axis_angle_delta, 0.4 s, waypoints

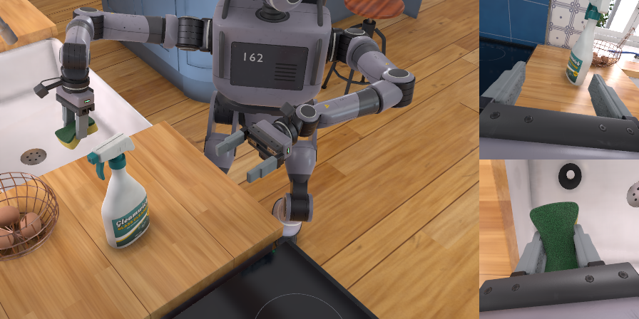R 444 -494 940, 17 -12 -98, -57 -82 0, 42. L 647 -52 1063, 71 -70 -7, -71 -71 1, 94. Camera 1432 -6 1791, -74 -4 -68, -9 100 4

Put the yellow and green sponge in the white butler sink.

right position: -3.7 -2.5 -3.7; rotation: 0.35 0.81 -0.47 3.0; gripper: 4.0
